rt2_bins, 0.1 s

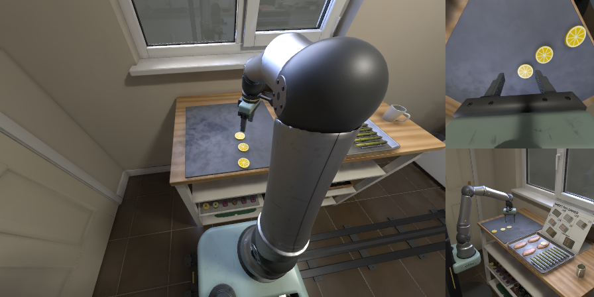R 479 -37 86, 0 0 -100, -77 64 0, 66. Base. Head -8 51. Camera 8 139 518, 63 -9 -77, -15 -99 0

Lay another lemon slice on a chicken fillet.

0 127 133 126 128 128 128 101 128 128 128 128 128
